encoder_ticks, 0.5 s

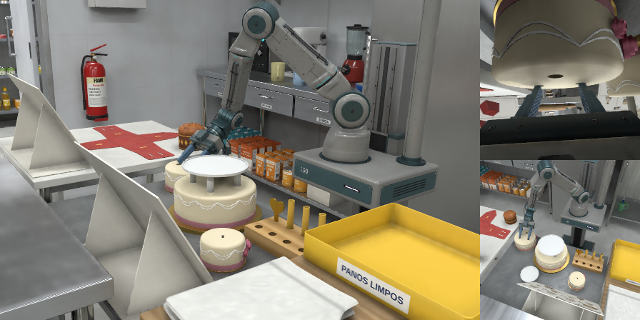R joints 40 43 -19 125 -71 -62 19, 461 -311 86, 82 10 -57, -14 99 -3, 59. Torso joints 512. Base. Camera 1219 993 557, -57 -77 -29, -81 59 2
2504,2538,1829,3472,1245,1344,2262,59,512,0,0,2048

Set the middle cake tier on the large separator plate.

2547,2527,1802,3537,1223,1314,2212,59,512,0,0,2048
